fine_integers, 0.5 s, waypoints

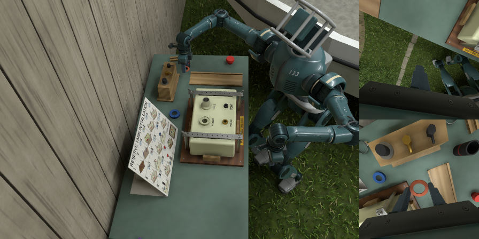R 401 -474 189, 0 -1 -100, -75 -66 1, 46. L 490 331 291, 0 0 -100, -51 -86 0, 0. Base. Camera 1167 837 1593, -29 -56 -78, -84 54 -8
40069,-47444,18862,28507,-12935,70,4638,49047,33068,29134,30256,-8378,-70,0,0,0,0

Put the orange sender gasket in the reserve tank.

45898,-29286,22106,29045,-11897,11,4266,49070,33100,29100,30251,-8375,-70,9,-2,1,0
